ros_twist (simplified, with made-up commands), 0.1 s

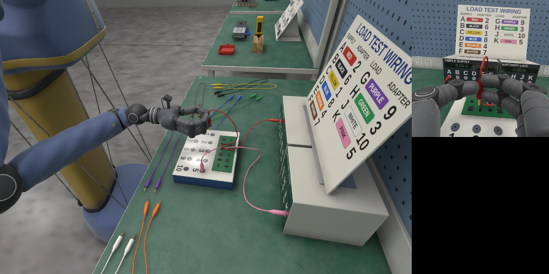R 612 -271 951, 99 -14 -3, -14 -99 0, 3, tips 0 -14 159, 15 10 160, -15 13 161. Base. Camera 639 -906 1416, -5 76 -65, 100 2 -5

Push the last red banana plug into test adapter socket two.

twist: {linear: {x: -0.009, y: -0.003, z: -0.029}, angular: {x: 0.00, y: 0.00, z: 0.00}}
gripper: {position: 0.000}
thumb: {thumb_x: 0.000, thumb_y: 0.000, thumb_z: 0.000}
index: {index_x: 0.000, index_y: 0.000, index_z: 0.000}
middle: {middle_x: 0.000, middle_y: 0.000, middle_z: 0.000}
cmd_vel: {linear: {x: 0.000, y: 0.000}, angular: {z: 0.00}}
